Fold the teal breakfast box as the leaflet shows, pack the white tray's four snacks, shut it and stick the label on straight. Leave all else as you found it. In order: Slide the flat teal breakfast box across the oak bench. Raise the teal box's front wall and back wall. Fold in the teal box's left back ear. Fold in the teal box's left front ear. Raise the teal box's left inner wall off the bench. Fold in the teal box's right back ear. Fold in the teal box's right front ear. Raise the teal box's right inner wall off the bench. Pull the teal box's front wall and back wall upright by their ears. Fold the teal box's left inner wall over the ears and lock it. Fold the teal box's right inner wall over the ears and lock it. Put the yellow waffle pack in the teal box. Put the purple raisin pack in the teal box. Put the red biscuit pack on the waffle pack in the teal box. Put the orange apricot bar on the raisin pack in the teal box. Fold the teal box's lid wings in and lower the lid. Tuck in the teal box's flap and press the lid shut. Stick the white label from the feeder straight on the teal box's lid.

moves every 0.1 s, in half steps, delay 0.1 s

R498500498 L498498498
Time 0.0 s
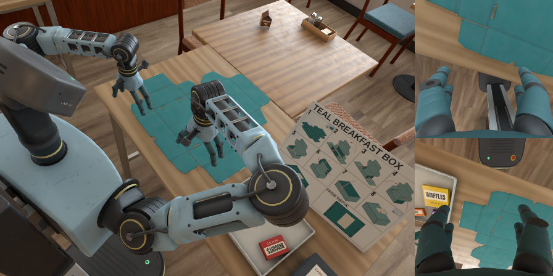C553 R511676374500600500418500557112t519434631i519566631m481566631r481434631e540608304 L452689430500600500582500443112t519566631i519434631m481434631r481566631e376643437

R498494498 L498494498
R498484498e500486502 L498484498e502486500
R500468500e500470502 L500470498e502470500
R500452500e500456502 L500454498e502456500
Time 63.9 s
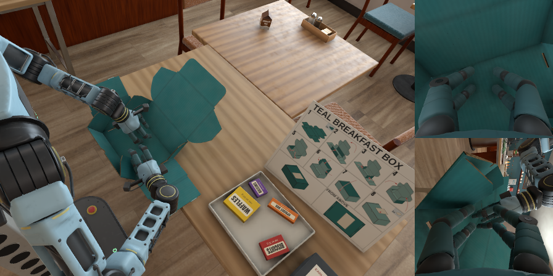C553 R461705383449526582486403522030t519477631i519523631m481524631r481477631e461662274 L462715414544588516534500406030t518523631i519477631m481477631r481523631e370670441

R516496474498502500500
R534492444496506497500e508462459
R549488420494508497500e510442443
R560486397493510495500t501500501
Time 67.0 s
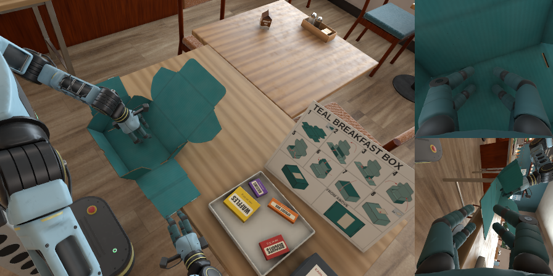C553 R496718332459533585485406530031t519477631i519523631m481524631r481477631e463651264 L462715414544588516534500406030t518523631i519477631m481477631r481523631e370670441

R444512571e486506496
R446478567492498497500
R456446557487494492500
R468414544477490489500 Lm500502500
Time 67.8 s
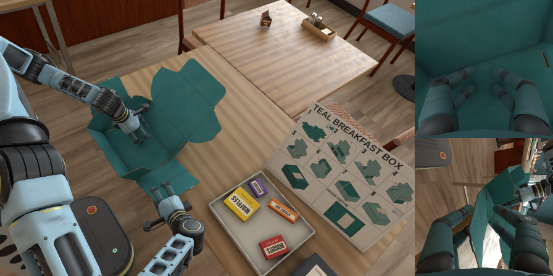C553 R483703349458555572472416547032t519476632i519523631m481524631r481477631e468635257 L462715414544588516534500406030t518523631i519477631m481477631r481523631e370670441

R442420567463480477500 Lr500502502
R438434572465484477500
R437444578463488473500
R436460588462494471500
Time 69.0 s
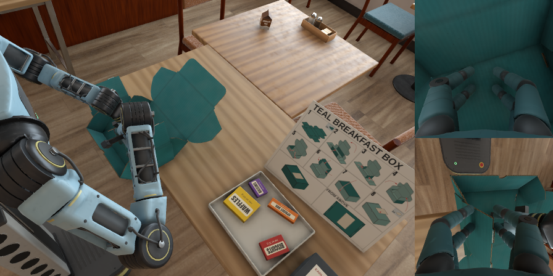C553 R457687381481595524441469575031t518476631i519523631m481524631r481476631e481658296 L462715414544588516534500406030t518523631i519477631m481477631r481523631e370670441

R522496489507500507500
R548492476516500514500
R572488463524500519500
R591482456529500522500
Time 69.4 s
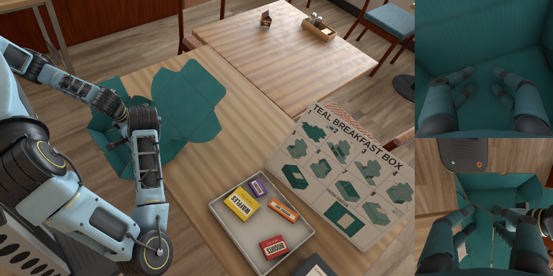C553 R462687379476593530443462573030t518477632i519523631m481524631r481478631e481657292 L462715414544588516534500406030t518523631i519477631m481477631r481524631e370670441

R599474453529502522500t500500499
R601460457528502520500 Lm500502500
R596446463522502515500r500499500e495446447 Lr500502501
R589436468518502513500e499458466 Lm500502500
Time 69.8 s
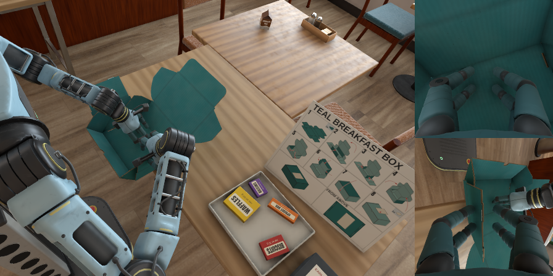C553 R478681371465582545449443565030t518477631i519523631m481524631r481478631e480645274 L462715414544588516534500406030t518523631i519477631m481477631r481523631e370670441

R581434471516504512500e501468480
R566444477513502510500
R547460482509502507500
R523480493502502500500 L497504504
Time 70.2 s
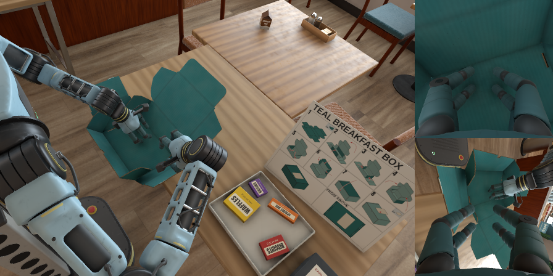C553 R492670366461575553454434560030t518477631i519523631m481524631r481477631e480639270 L462715414544588516534500406030t518523631i519477631m481477631r481523631e370670441

R502496500495502493500 L499488506500498498500r500502501
R481512507485502480500 L500454514502496498500
R464522513474502468500 L501416520503494496500m500499500e513484520
R449530515467504457500 L498386528503494496500r500499499e518476529
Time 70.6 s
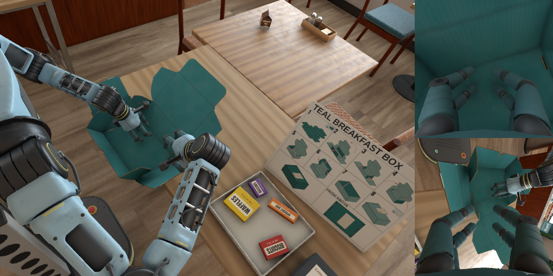C553 R493670366465580550452439563030t518477631i519523631m481524631r481477631e481637269 L462711415544588517535500406030t518523631i519477631m481479631r481525632e370670441

R443534518462504450500 L495374536503492494500r500498499e518474531
R439544520461504446500 L480390558503490494500e495472536
R435552521461504446500 L461418581503488494500e462470545
R433562519466506451500 L442452599503486494500
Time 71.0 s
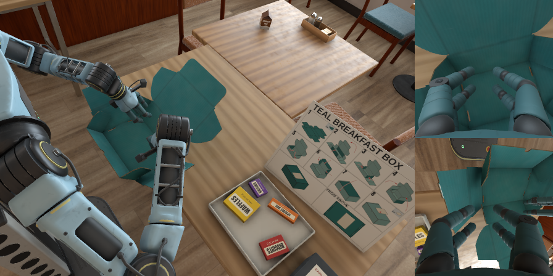C553 R484678369491595531440471574030t518477631i519523631m481524631r481477631e484641276 L461692423546587520540500408030t518523631i519477631m481477631r481524631e372666447

R433568515473504460500 L433478604503486494500
R444560509482504471500 L444498583
R461546503488502482500 L462514553502494498500
R478526499493500491500 L483516524
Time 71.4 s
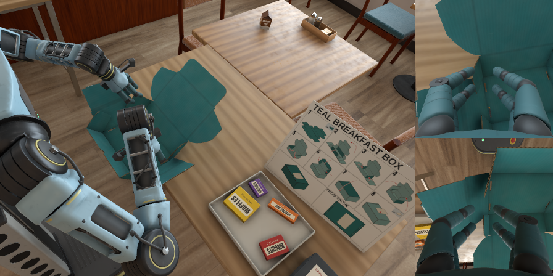C553 R474689371514598515438496578030t518477631i519523631m481524631r481477631e484652290 L451688439547585524546499411030t518523631i519477631m481477631r481523631e359661454

hold
L500504502
hold
R498500500
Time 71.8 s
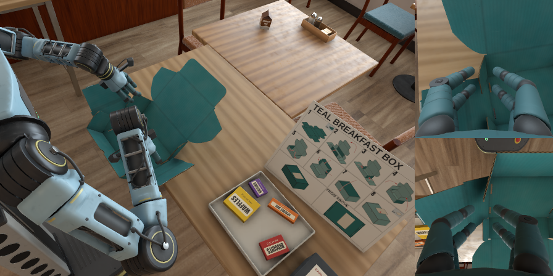C553 R472691371516598513438500578030t518477631i519523631m481524631r481477631e483654292 L450690441547585525547500412030t518523631i519477631m481477631r481523631e355659455

hold
R496504501 L498506502
R494512503 L497514504
R494524503 L495528505
R496534501 L495540503
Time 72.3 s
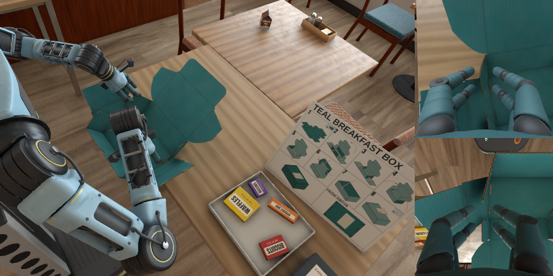C553 R472692371516598513438500578030t518477631i519523631m481524631r481477631e483655292 L450692442547585525547500412030t518523631i519477631m481477631r481523631e354659455

R496540499 L495548503e489502494
R498542500 L498550502e491504495
R498536500 L498542500e493504495
R498528498 L498532500e495504495
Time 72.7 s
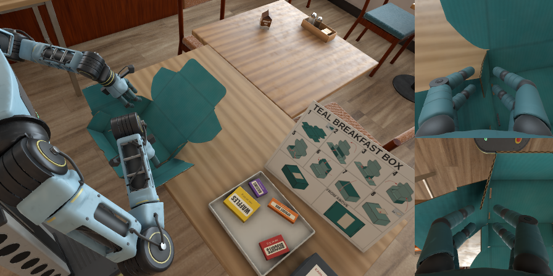C553 R472699372516598513438500578030t518477631i519523631m481524631r481477631e482656292 L450700442547585525547500412030t518523631i519477631m481477631r481523631e352660454

R498516498 L498518498
hold
hold
hold
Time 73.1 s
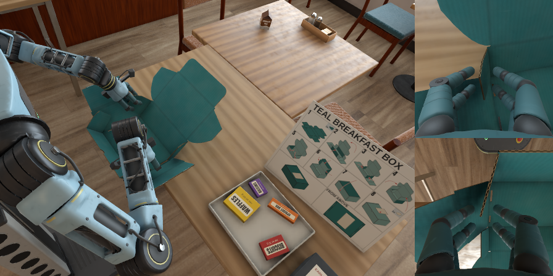C553 R472702372516598513438500578030t518477631i519523631m481524631r481477631e481656291 L450703442547585525547500412030t518523631i519477631m481477631r481523631e352661453

hold
hold
hold
R498498498 L500498498
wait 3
Rt500505501i500497501r500493501
Rt500505502i500492498
Rt500505501r500493501
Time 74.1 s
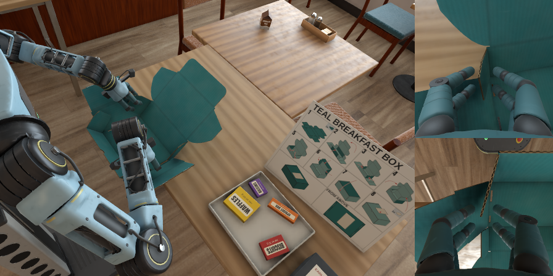C553 R472702371516598513438500578027t518479631i519522631m481524631r481475631e481656291 L450703442547585525547500412030t518523631i519477631m481477631r481523631e352661453

Rt500507500i500492498r500494500
Rt500509499i500492498r500495500
Rt500509499i500493498r500495500
Rt500507498i500493497r500495499
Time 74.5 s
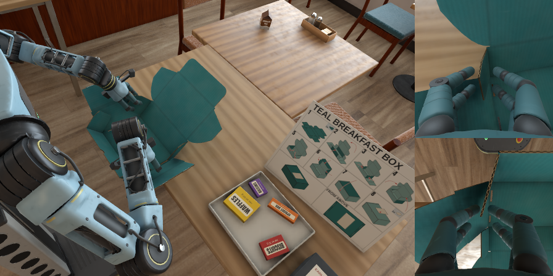C553 R472702371516598513438500578009t518488632i519513629m481524631r481468632e481656291 L450703442547585525547500412030t518523631i519477631m481477631r481523631e352661453

Rt500504499i500493497r500495499
Ri500493497r500495499
Rt501503499i500493497
Rt501505499i500493497
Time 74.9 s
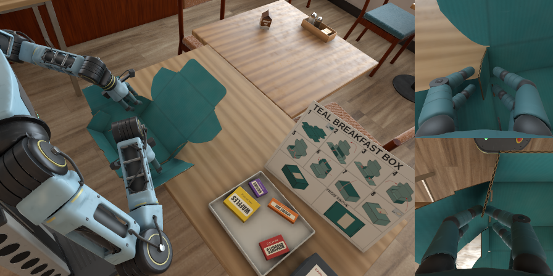C553 R472702371516598513438500578000t518491631i519508627m481524631r481463631e481656291 L450703442547585525547500412030t518523631i519477631m481477631r481523631e352661453

Rt501506498
Rt501507498
Rt500508497 Lm500504500r500496500
Rt499508496 Lm500508498r500492498
hold
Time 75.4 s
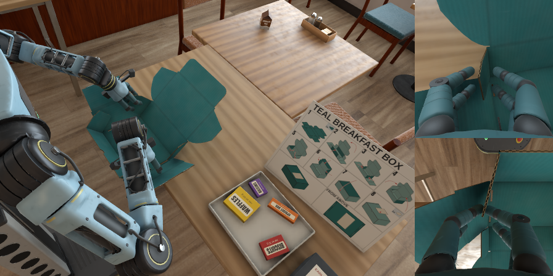C553 R472702371516598513438500578000t519494631i519508627m481524631r481461631e481656291 L450703442547585525547500412030t518523631i519477631m481479631r481522631e352661453

Lm500508498r500492498
Lm500508497r500492497
Lm500507497r500493497
Lm500507497r500493497
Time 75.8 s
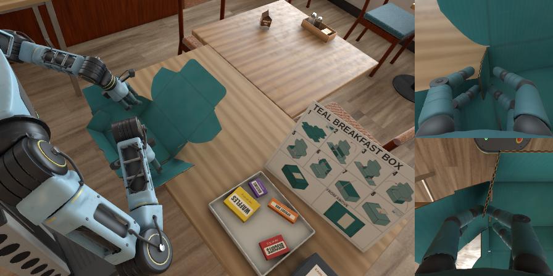C553 R472702371516598513438500578000t518494630i519509627m481524631r481461631e481656291 L450703442547585525547500412030t518523631i519477631m481488628r481513628e352661453

Lm500507497r500493497
Lm500507497r500493497
Lm500507496r500493496
Lm500507497r500493497
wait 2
R500500500 L496500497r500494497
R502502502 L495500493
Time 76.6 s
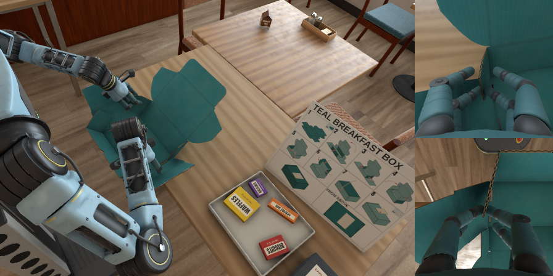C553 R472702372516598513438500578000t518494630i519509627m481524631r481461631e481656291 L450703442547585525547500412030t518523631i519477631m481492627r481508626e352661453

R503502508 L492502487
R506504513 L488504482
R510508515 L485510478
R512510518 L483514476
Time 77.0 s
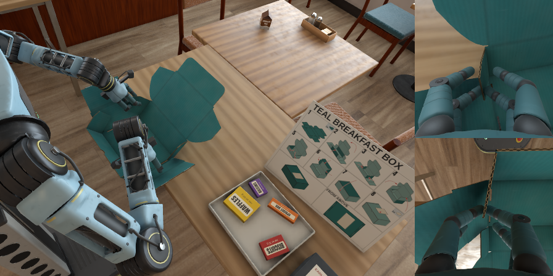C553 R472703373516598513438500578000t518494630i519509627m481524631r481461631e481657292 L449703440547585525547500412030t518523631i519477631m481493627r481508626e351661452

R511514520 L485518474
R511516520 L486520472
R511518520 L487522474
R512518518 L489524476
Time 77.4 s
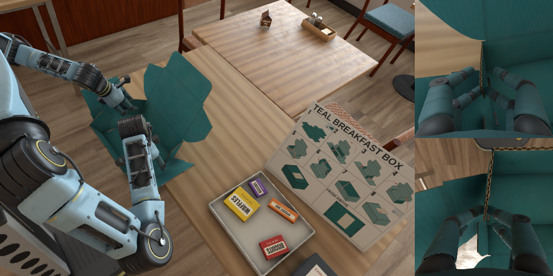C553 R474704376516598513438500578000t518494630i519509627m481524631r481461631e481658295 L446706436547585525547500412030t518523631i519477631m481493626r481508626e350662451

R508516515 L493524479
R506514513 L494522483
R505512509 L496518487
R503510506 L497514492
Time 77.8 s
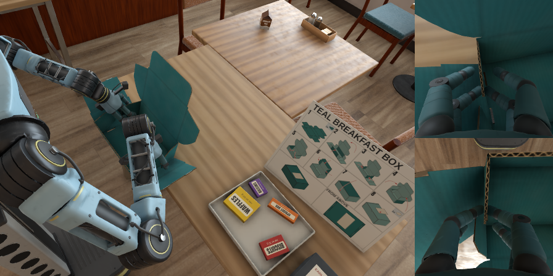C553 R476708379516598513438500578000t518494630i519509627m481524631r481461631e481659297 L445710432547585525547500412030t518523631i519477631m481493626r481508626e349664448

hold
hold
hold
Rt500498501m500496501r500507501
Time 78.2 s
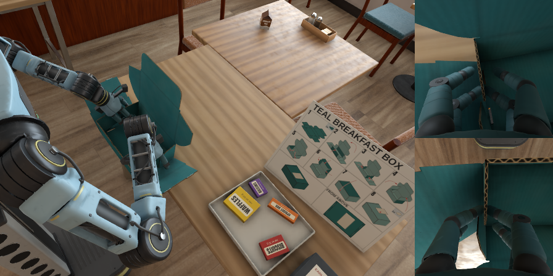C553 R477708380516598513438500578000t518495630i519509627m481524631r481461631e481659298 L445711432547585525547500412030t518523631i519477631m481493626r481508626e349665448

Rt500497501m500497501r500504501
Rt501497502m500497501r500508500
Rt501499500m500497501r500508499
Rt501503499m500497500r500508499
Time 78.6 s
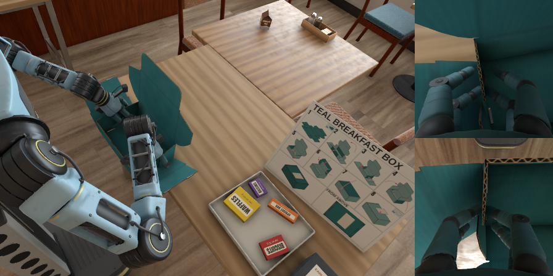C553 R477709380516598513438500578000t519491632i519506627m481521632r481466632e481659298 L445711432547585525547500412030t518523631i519477631m481493626r481508626e349665448

Rt500506497m500496500r500508499
Rt499510496m500496500r500508499
Rt498512495m500496500r500508498
Rm500495500r500508498
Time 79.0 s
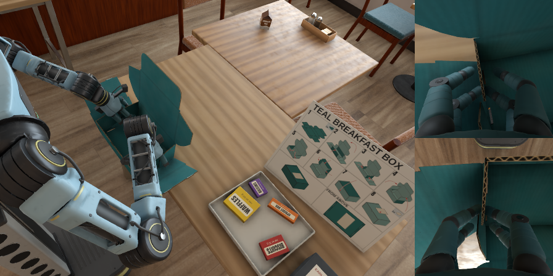C553 R477709380516598513438500578000t519491631i519506626m481517632r481475630e481659297 L445711432547585525547500412030t518523631i519477631m481493626r481508626e349665448

hold
hold
R504500503 L503500505
R509500507 L509500507
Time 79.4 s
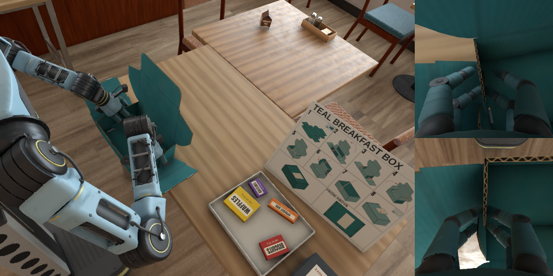C553 R477709380516598513438500578000t518494630i519508627m481513632r481482629e481659298 L445711432547585525547500412030t518523631i519477631m481493626r481508626e349665448

R518500515500502500500 L520500515
R527500522 L530500520e523500507
R534500529 L539500527e531498508
R540500534 L544500534
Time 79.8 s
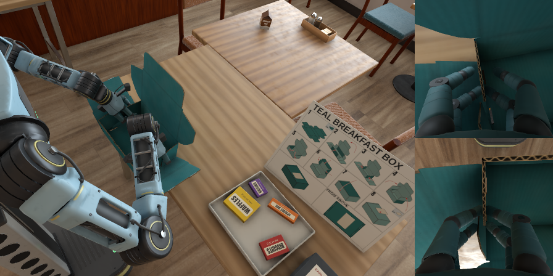C553 R479709382516598513439500579000t518494630i519508627m481512632r481482629e481659299 L447711434547585525547500412030t518523631i519477631m481493626r481508626e351665448

R546500536 L549500537
R547500537 L551500537
R547498537 L551500537500502498500
R546500536 L550500535
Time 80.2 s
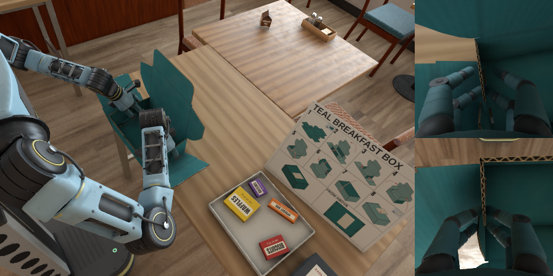C553 R487709388516598513439500579000t518494630i519508627m481512632r481482629e483659305 L456712440546585525547500412030t518523631i519477631m481493626r481508626e357665449

R542500534502502498500 L544500532
R536500529 L539500527
R529502524 L527502522
R522506517 L518506513
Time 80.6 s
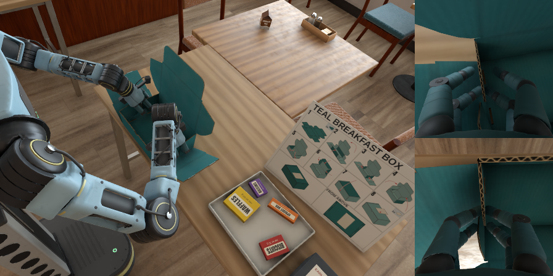C553 R494709394516598513439500579000t518494630i519508627m481512632r481482629e484658310 L464712445547585524546500411030t518523631i519477631m481493626r481508626e363665449

R515510512 L507510507
R509512507 L502512502e504498503
hold
hold
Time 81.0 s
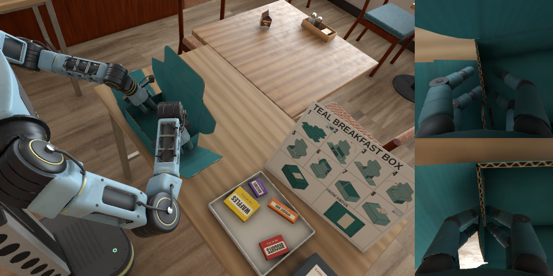C553 R498710396516598513439499580000t518494630i519508627m481512632r481482629e484658313 L466713447547585524546500411030t518523631i519477631m481493626r481508626e365665449

hold
Rt502499500m500496499r500503501
Rr500507497
Rt503498500r500507497
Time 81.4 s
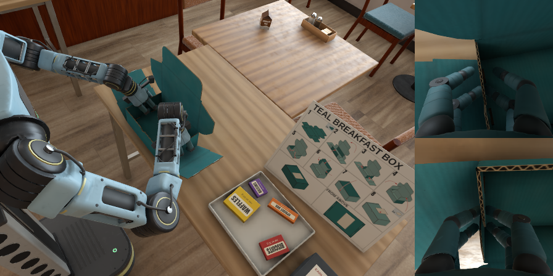C553 R498710397516598513439499580000t518493631i519508627m481511632r481484629e484658313 L466713447547585524546500411030t518523631i519477631m481493626r481508626e365665449

Rt502501499r500507497 L498502498
Rt501504499r500507497
Rt499507498r500507497
Rt498508498r500507497
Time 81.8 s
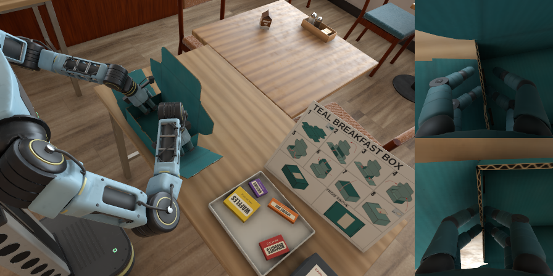C553 R498710397516598513439500580000t520490631i519506626m481509631r481491626e484658313 L466713447547585524546500411030t518523631i519477631m481493626r481508626e365665449

Rt496508498r500507497
hold
hold
hold
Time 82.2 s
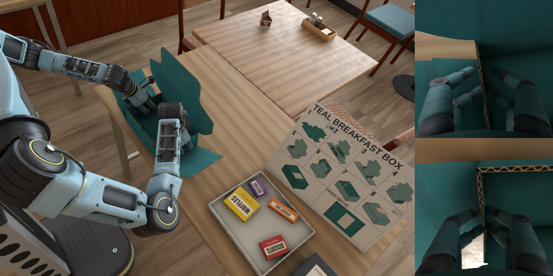C553 R498710397516598513439500580000t517493631i519507627m481510632r481494625e484658313 L466713447547585524546500411030t518523631i519477631m481493626r481508626e365665449

Lm500505498r500495498
Lm500502499r500498499
R498504500 Lt500501500i500499500m500499500r500501500
R498508500 L498498500t500499500i500501500r500501500
R498512500 L498488498t500499500m500499500r500501500
R500514498 L496472497t500499500
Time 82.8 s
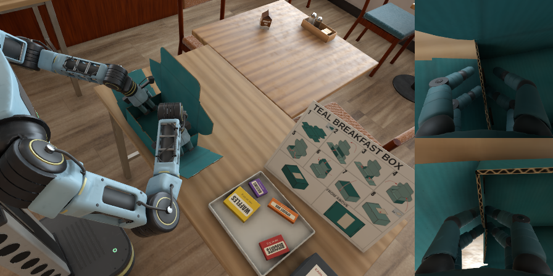C553 R498711397517598513439499580000t516493631i519507627m481511632r481495624e484658313 L466713447547585524546500411029t518522631i519477631m481491627r481510627e365665449

R498516498t504501498m500496498 L494446497
R500518498i500495498m500493498r500503499 L490420497t500501500
Rm500493497 L484400502494498497500
Rt503503497 L473390508487496494500e479470534
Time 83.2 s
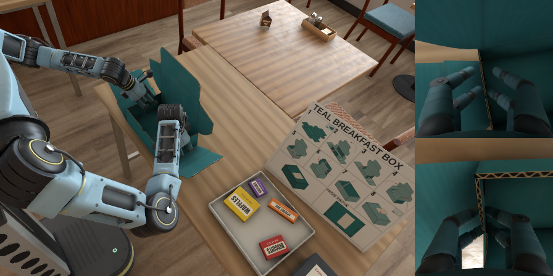C553 R498713397517598513439499580000t519492631i519507626m481510632r481495624e483659313 L465704447548585524546499411029t518522631i519478631m481491627r481511627e364663451

R498506498503500494500t501505498m500493498 L454390530471490488500
R496506497505500491500t499506498 L434396552456484480500m500491502r500507502
R496504497508500487500 L420404568445482474500m500489503r500510503
R497502495510500487500 L411414579439482472500i500499500m500488504r500511504
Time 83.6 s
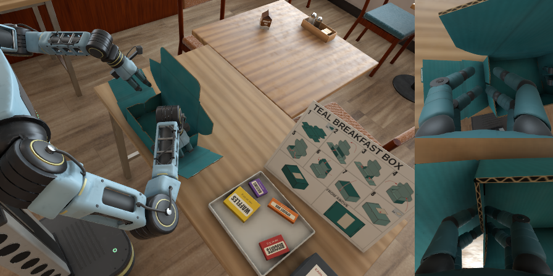C553 R498713397520597515439500580000t520492630i519507626m481510632r481495624e483659312 L456686452553584512551480416029t518523631i519478631m481488627r481512627e356658457

R497502495512500485500t498502500m500498499 L405436588437486473500m500492503r500508503
R497502495512500487500t498502501m500496498 L402464598439492476500m500495502
R496502497t497504501m500495498 L405496604443500476500r500503501e407440483
R496502497505500495500m500493497 L409524607447506477500e449494471
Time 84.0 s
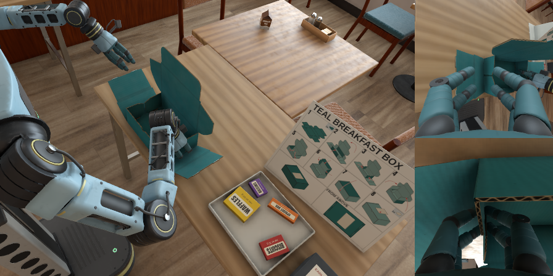C553 R498713397527594521439499579000t518491631i519507626m481510632r481494625e482660309 L441676466565575487551445434030t518523631i519477631m481478631r481522631e332643460

R498502498t499506499m500492497 L423564592452510479500e492546467
Rt500507497 L440596569456510482500m500499500
L465620532464510485500
L488624502471510488500
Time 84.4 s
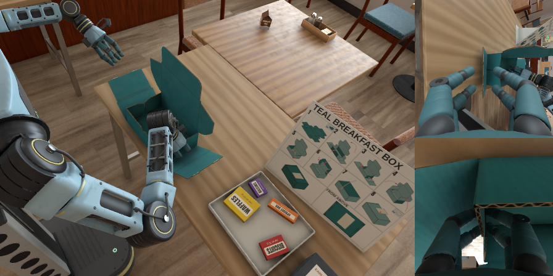C553 R497713396528593522439499580000t517493632i519507626m481509632r481494625e482660308 L428687481571560464539423450030t518523631i519477631m481477631r481523631e327646455

L502606486481508491500
L506576485489506494500
L503540490
L501516494
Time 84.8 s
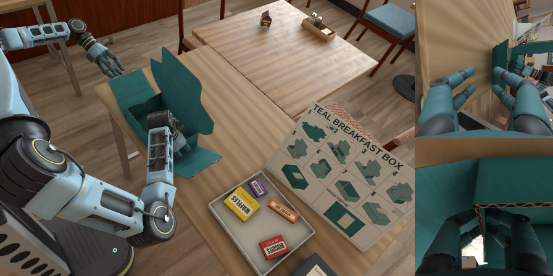C553 R497713396528593522439499580000t517493632i519508627m481509632r481494625e482660308 L428704479573550453532415458030t518523631i519477631m481477631r481523631e337657451

hold
hold
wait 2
Le510520485
Le524540469
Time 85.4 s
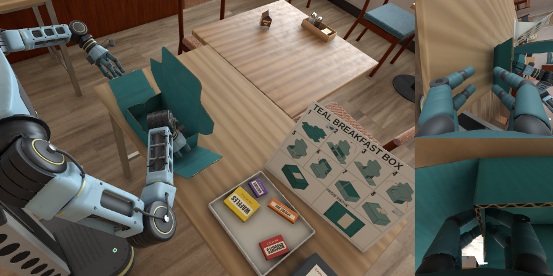C553 R497713396528593522439499580000t517493632i519508627m481509632r481494625e482660308 L428705479572551453533415458030t518523631i519477631m481477631r481523631e338658451

Le536554456
Le547556452
Le555552453
Le547538464
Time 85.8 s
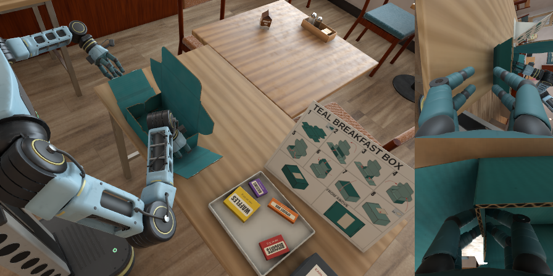C553 R497713396528593522439499580000t517493632i519508627m481509632r481494625e482660308 L428705479573551453532415458030t518523631i519477631m481477631r481523631e344667443

hold
hold
hold
hold
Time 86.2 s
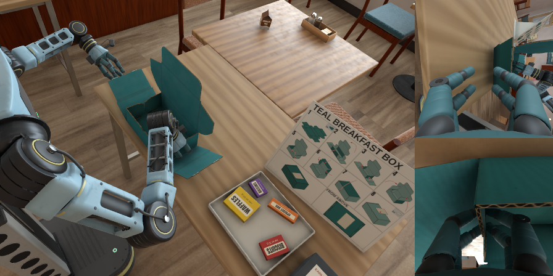C553 R497713396528593522439499580000t517493632i519508627m481509632r481494625e482660308 L428705479573551453532415458030t518523631i519477631m481477631r481523631e348670440

R498500498503500496500
R496500497507500493500
R496498497510500489500
R496498497510500489500
R499498496507500491500
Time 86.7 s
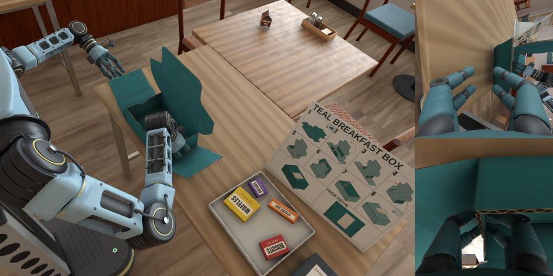C553 R497713396531592525439499580000t517493632i519508627m481509632r481494625e482660306 L428705479572551453533415458030t518523631i519477631m481477631r481523631e348670440

hold
R498500498
hold
hold
